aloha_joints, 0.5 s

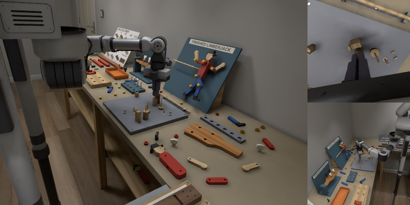R joints -85 90 86 119 88 93 108, 624 181 80, 0 0 -100, 61 -79 0, 3. Torso joints 635. Base. Camera 222 -591 440, 41 81 -43, 90 -43 5
[-1.482, 1.575, 1.497, 2.082, 1.533, 1.632, 1.888, 0.03, 0.635, 0.000, 0.000, 0.000]

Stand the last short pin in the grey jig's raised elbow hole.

[-1.482, 1.571, 1.503, 2.082, 1.537, 1.629, 1.889, 0.15, 0.635, 0.000, 0.000, 0.000]
